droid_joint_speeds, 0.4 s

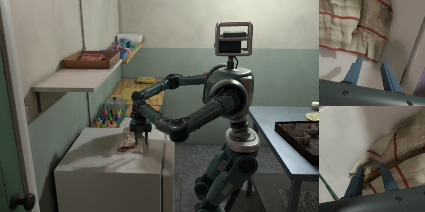R joints 83 7 -92 65 -95 84 63, 532 -6 48, 0 0 -100, 8 100 0, 34. L joints 67 42 -69 97 77 -93 -37, 481 188 65, 0 -9 -100, -100 -5 1, 39. Torso joints 406. Base. Camera 203 1672 773, 12 -94 -32, -99 -12 0

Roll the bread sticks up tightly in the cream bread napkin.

[-0.02, -0.02, -0.01, -0.02, -0.01, -0.02, -0.18, 0.69, 0.00, 0.00, 0.00, 0.00, 0.00, 0.00, 0.00, 0.64, 0.000, 0.000, 0.000, 0.000]
